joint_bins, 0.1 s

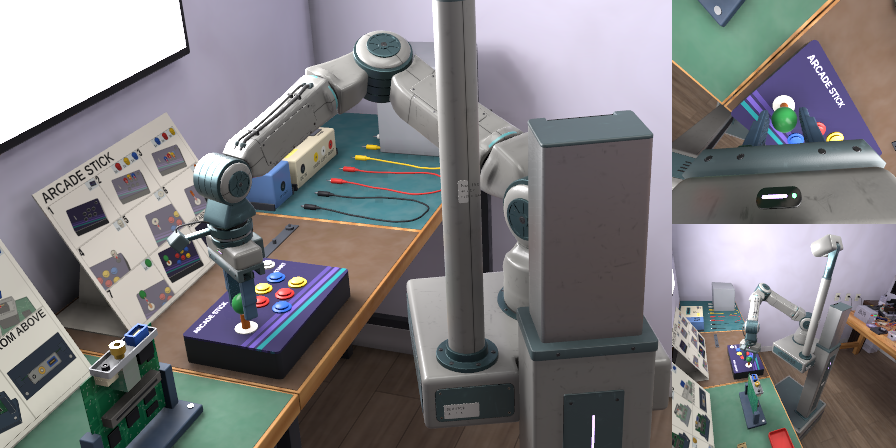R joints -35 63 79 107 -67 74 -165, 98 489 100, 1 0 -100, 86 51 1, 43. Torso joints 495. Base. Camera -1238 284 867, 90 3 -43, -1 -100 -9

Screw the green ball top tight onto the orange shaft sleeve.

128 128 128 128 128 128 128 63 128 128 128 128
